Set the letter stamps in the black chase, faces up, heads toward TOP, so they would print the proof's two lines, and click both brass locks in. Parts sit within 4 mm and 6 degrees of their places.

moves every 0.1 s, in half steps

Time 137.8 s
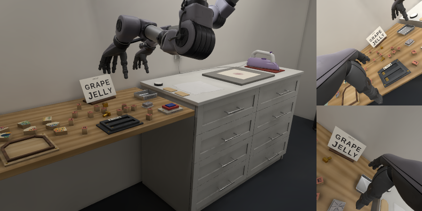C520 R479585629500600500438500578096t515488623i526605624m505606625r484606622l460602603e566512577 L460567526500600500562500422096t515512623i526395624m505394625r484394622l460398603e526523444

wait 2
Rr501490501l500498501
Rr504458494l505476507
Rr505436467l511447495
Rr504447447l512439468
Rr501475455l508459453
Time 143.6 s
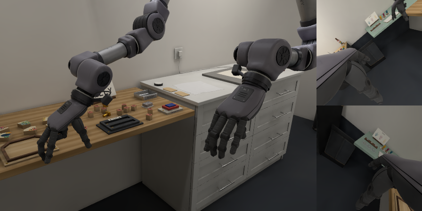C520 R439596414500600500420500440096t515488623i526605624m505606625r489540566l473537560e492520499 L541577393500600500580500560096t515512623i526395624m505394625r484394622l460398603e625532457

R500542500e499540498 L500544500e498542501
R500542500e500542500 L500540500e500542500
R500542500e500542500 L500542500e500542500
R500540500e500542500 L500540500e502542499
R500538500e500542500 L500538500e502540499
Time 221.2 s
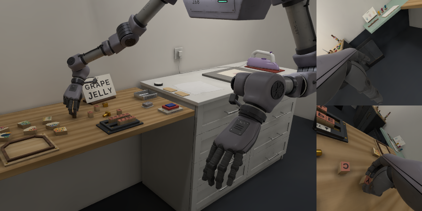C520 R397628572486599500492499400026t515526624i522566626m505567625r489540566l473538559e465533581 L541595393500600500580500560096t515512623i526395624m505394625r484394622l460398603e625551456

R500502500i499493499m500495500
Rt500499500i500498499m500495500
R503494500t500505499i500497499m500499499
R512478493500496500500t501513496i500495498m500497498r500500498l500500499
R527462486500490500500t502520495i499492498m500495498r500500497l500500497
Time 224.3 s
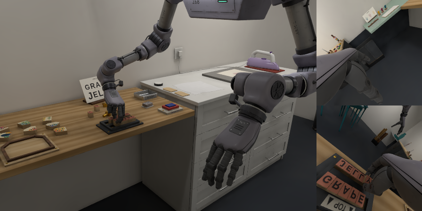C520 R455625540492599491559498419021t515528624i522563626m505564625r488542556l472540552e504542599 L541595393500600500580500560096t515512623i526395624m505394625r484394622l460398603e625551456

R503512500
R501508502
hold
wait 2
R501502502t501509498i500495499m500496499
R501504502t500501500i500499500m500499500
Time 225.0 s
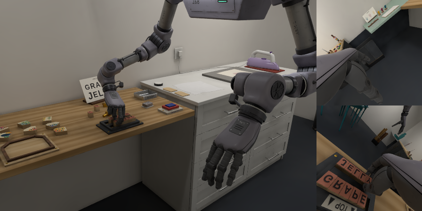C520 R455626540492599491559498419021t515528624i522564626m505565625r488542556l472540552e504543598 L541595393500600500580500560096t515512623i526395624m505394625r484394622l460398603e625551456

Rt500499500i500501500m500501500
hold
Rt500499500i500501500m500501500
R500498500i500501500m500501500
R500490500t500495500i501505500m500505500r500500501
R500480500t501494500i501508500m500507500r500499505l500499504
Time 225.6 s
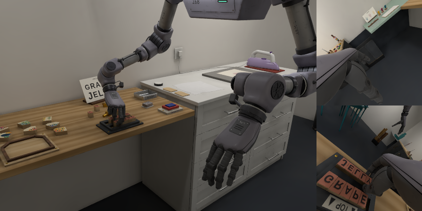C520 R455626540492599491559498419027t514525625i522566626m505567625r488542556l472540552e504543598 L541595393500600500580500560096t515512623i526395624m505394625r484394622l460398603e625551456

R500472500t501496500i501506500m500505500
R500472500r500499505l500499505
R500482500i500500499r500499505l500499504
R500494500r500499505l500499504
hold
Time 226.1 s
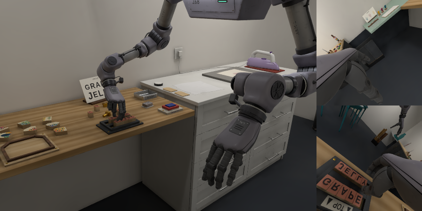C520 R455621540491599491559498419036t515521625i523572625m505572625r489540564l473538558e503540602 L541595393500600500580500560096t515512623i526395624m505394625r484394622l460398603e625551456

Rr500500502
Ri500501500
Rt500497501i501505502m500496498
Rt499487502i501516503m500483487
Rt499476500i502525501m500473469
Rt500472498i503526498m500476459
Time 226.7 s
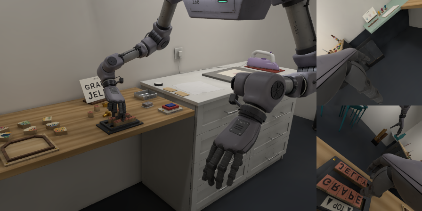C520 R455621540492599491559498419047t515509626i524587628m505555612r489540566l473538559e503540602 L541595393500600500580500560096t515512623i526395624m505394625r484394622l460398603e625551456

Rt501478497i502518497m500487466
hold
Rm500499493
Rm500500495
Rm500501496
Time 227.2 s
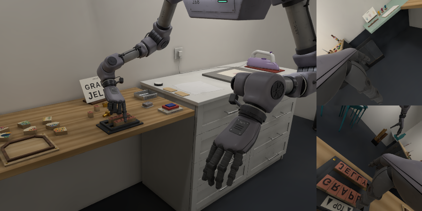C520 R455621540492599491559498419070t515488623i526603625m505542577r489540566l473538559e503540602 L541595393500600500580500560096t515512623i526395624m505394625r484394622l460398603e625551456

hold
hold
R494500512500508500500t500506501i500499500
R488500528502518499500t500510502i500495501
R479500553505536494500t499512501i499492500
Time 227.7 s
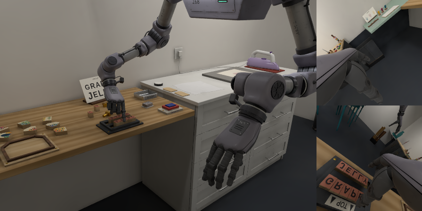C520 R454621543491599492554498416064t516493624i525599626m505543574r489540566l473538559e502537605 L541595393500600500580500560096t515512623i526395624m505394625r484394622l460398603e625551456

R470500571506550491500t499512500i499492499
R465500588506562491500t500511500
R461500596506568488500t500511500i499495499
R460500598503568488500t500511500i499493500
R459500597502568489500t500512500i499490500
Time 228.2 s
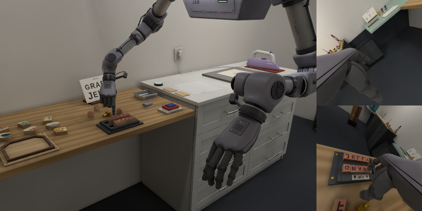C520 R445621565500600500501500400041t515510624i524588626m505543574r489540566l473538559e494518618 L541595393500600500580500560096t515512623i526395624m505394625r484394622l460398603e625551456

R457500601502570486500t500511500i499489500
R459500599499568486500t500509500i499489500
R459500597498566487500t500507500i499489500
R460502598496566488500t500496500i500499500
R463502599495568489500t500502499i499494499m500500499r500500499l500500499
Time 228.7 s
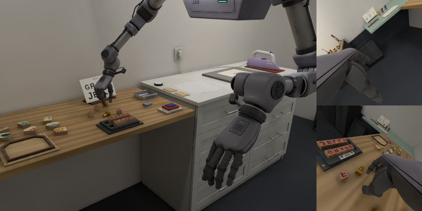C520 R434621593512599495441503420021t515522624i523573626m505543574r489540566l473538559e488507622 L541595393500600500580500560096t515512623i526395624m505394625r484394622l460398603e625551456

R463504599493568490500t500499500i500498500m500501500r500500501l500499500
R462514594493564490500t500504500i500495500m500500501
R467526581491556491500t500501500i500500501m500500501r500500501l500500501
R478526561494542495500t500508499i499493499m500500499r500500498l500501499
R489520535496526498500t500501500i500499500m500500499r500500499l500501500
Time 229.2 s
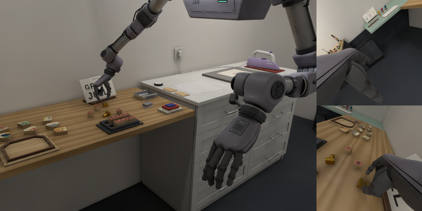C520 R425625615514597480408505462018t515523624i522570626m505544575r489540566l473537559e488515618 L541595393500600500580500560096t515512623i526395624m505394625r484394622l460398603e625551456

R493512515499512498500t500502500i500496499
R498508504t500498501i500502501r500500501
Ri500501500
hold
hold
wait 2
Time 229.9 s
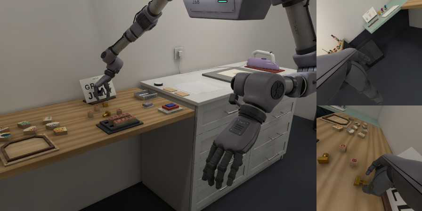C520 R425627617513597479406506466017t515524625i522568625m505544574r489540566l473538559e488518616 L541595393500600500580500560096t515512623i526395624m505394625r484394622l460398603e625551456

hold
hold
R499500498
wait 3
R501514502t500505499i500498500
R501530502t500507499i500496500
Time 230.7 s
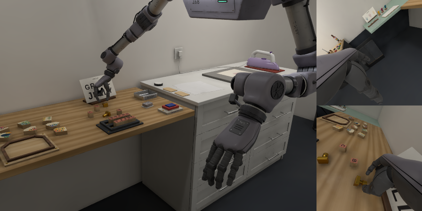C520 R424627617513597479406506467016t515524625i522568625m505544574r489540566l473538559e487519615 L541595393500600500580500560096t515512623i526395624m505394625r484394622l460398603e625551456

R502532499t500506500
R502524499t500504500i500496500
R500512500t500503500i500496500
R500506500t500504500i500496500
Rt500504500i500496500
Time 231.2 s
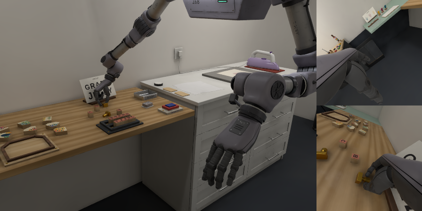C520 R425633617513597479406505466007t515531624i522563625m505544574r489540566l473538559e486525609 L541595393500600500580500560096t515512623i526395624m505394625r484394622l460398603e625551456

Rt500504500i500496500
Rt500499500i500498500
Rt501509497i499491497m500500499r500500499l500500499
R504498502t502520493i498481492m500500497r500500497l500500497
R504490502t503528488i498474487
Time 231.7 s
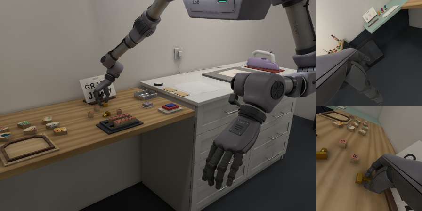C520 R425633617513597479406505466002t515535624i522559625m505544573r489540565l473538558e486525610 L541595393500600500580500560096t515512623i526395624m505394625r484394622l460398603e625551456

R508474501502498489500t503523491i498478490m500500497r500500497
R519460499505496476500t505519493i498481492m500500497r500500497l500500498
R530452500512498462500t507515495i499483493m500500497l500500498
R543452501519498449500t507518493i498480491m500500497r500500497l500500498
R542462504529502444500t507522492i498478490m500500497r500500497l500500498
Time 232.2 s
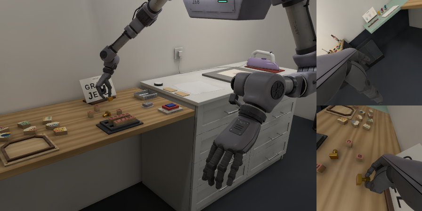C520 R431624618534593486410527466000t512536624i522559625m505544568r489540561l473538555e487511620 L541595393500600500580500560096t515512623i526395624m505394625r484394622l460398603e625551456

R536476508544508448500t507524490i498475488m500500497l500501498
R529488513551512455500t507526489i498474487m500500497r500501497l500501498
R519494513564514468500t507525489m500500497l500501498
R508498514574516483500m500501498l500501498
R495502511579516499500t508525489m500501498r500501499
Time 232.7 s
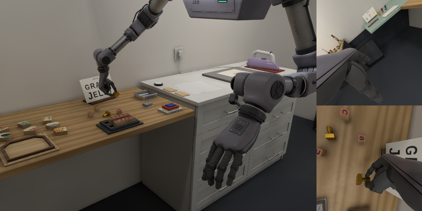C520 R440618622568569523428569504000t513537623i521559625m505544564r488541557l472539552e490518617 L541595393500600500580500560096t515512623i526395624m505394625r484394622l460398603e625551456

R484508502577514518500
R476514495576512533500
R474518484573508546500
R468520474566502560500
R465522466561496570500
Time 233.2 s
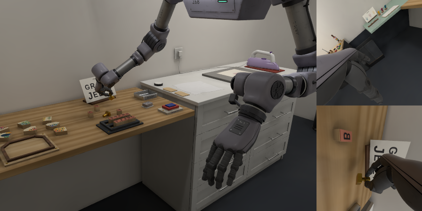C520 R432620622550562561415522547001t513536623i522559625m505545562r488542556l472540551e500544595 L541595393500600500580500560096t515512623i526395624m505394625r484394622l460398603e625551457

R474522464544490560500
R482520469527490544500
R492520486512494523500
R498520494
R500516497
